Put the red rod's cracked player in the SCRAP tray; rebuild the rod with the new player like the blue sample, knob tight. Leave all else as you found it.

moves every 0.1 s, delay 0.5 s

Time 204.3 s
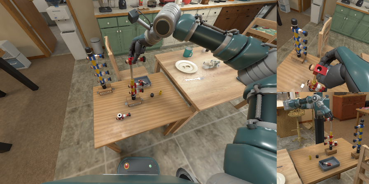C552 R493564357462592488469500595018t514530624i523563625m506563626r490543556l478542551e591540300 E500551

R499538498e504515499
R499544498e504518499
R499543498
R499536499
R499527499
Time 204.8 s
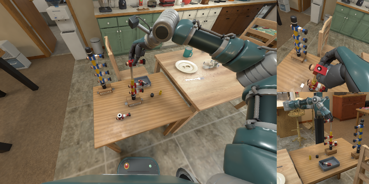C552 R493570357462592488469500595018t515530624i523563625m506563626r490543556l478542551e592543300 E500551

R499519498
R499509498
hold
hold
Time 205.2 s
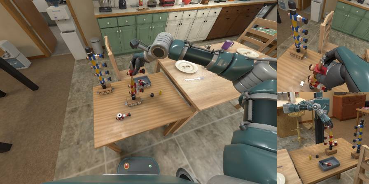C552 R493587357462592488469500595018t515530624i523563625m506563626r490543556l478542551e593550300 E500551

R499501499499499500500t501510498i500496499m499494498
R499501499499498500500t500503500i500499500m500498500
R499500499500499499500t500499500i500501500m500501500
R499500498500501499500t500499500
